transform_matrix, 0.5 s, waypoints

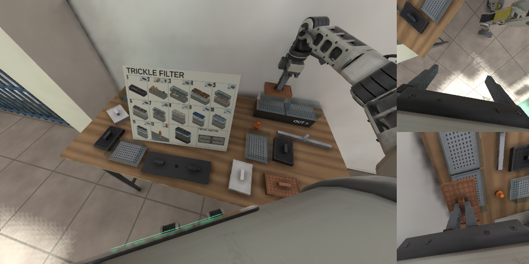R 516 -505 152, 0 0 -100, -86 52 0, 11. L 260 390 283, 0 0 -100, -100 0 0, 110. Base. Head -15 54. Camera 111 -19 511, 57 -15 -81, -26 -97 0
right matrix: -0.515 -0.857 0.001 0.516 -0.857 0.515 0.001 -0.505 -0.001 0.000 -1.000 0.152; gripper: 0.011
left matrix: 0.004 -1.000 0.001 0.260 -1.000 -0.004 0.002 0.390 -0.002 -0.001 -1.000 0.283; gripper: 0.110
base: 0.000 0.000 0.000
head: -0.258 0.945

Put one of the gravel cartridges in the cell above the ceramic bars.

right matrix: -0.515 -0.857 0.001 0.498 -0.857 0.515 0.001 -0.495 -0.001 0.000 -1.000 0.137; gripper: 0.000
left matrix: 0.004 -1.000 0.001 0.259 -1.000 -0.004 0.002 0.390 -0.002 -0.001 -1.000 0.283
